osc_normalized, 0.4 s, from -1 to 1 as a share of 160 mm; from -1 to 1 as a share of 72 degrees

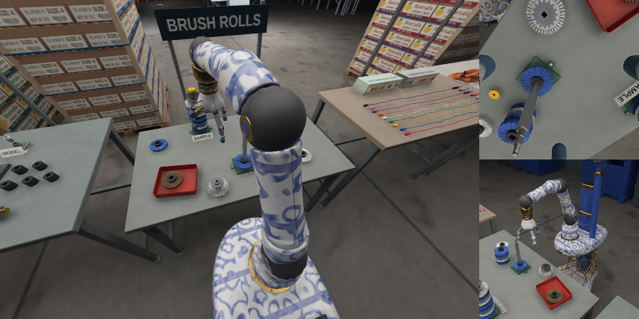R 515 81 324, 0 1 -100, 97 22 1, 132, tips 0 -74 147, 64 37 147, -64 37 146. Base. Head -17 50. Camera 14 129 724, 61 -19 -77, -29 -96 0

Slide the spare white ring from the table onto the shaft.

[-0.018, -0.564, -0.003, -0.005, 0.003, -0.091, -0.86, 0.000, 0.000, 0.000, 0.000, 0.000, 0.000, 0.000, 0.000, 0.000, 0.000, 0.000, 0.000, 0.000, 0.000]
